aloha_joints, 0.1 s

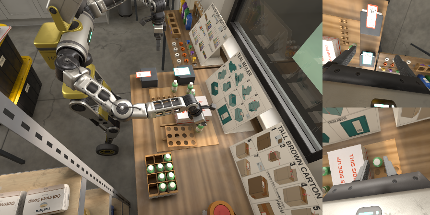R joints 69 38 -63 52 -114 60 7, 673 -356 137, 50 3 -86, 7 -100 0, 41. L joints 104 28 -90 92 -77 96 -116, 455 97 294, 0 0 -100, 0 100 0, 110. Torso joints 446. Base. Camera 388 -794 948, 7 54 -84, 100 -7 4
[1.819, 0.493, -1.570, 1.601, -1.348, 1.681, -2.020, 1.00, 1.211, 0.671, -1.103, 0.907, -1.994, 1.056, 0.114, 0.37, 0.446, 0.000, 0.000, 0.000]

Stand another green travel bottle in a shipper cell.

[1.819, 0.493, -1.570, 1.602, -1.348, 1.681, -2.019, 1.00, 1.187, 0.651, -1.106, 0.865, -1.988, 1.021, 0.094, 0.37, 0.446, 0.000, 0.000, 0.000]
